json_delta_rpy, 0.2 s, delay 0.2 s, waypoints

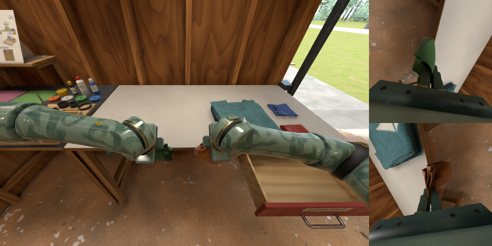R 495 -100 943, 58 1 -81, -81 0 -58, 5. L 490 108 939, 57 -1 -82, 82 1 57, 5. Base. Head 0 40. Camera 180 1 1312, 76 0 -64, 0 -100 0

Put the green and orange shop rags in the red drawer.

{"right": {"position": {"x": 0.7, "y": -0.4, "z": -0.7}, "rotation": {"roll": 0.1, "pitch": -0.1, "yaw": 0.0}, "grip": 0.00}, "left": {"position": {"x": 0.2, "y": 0.0, "z": -0.3}, "rotation": {"roll": 0.1, "pitch": -0.4, "yaw": 0.0}, "grip": 0.06}, "base": {"forward": 3.2, "left": -94.2, "turn_left": 0.0}}
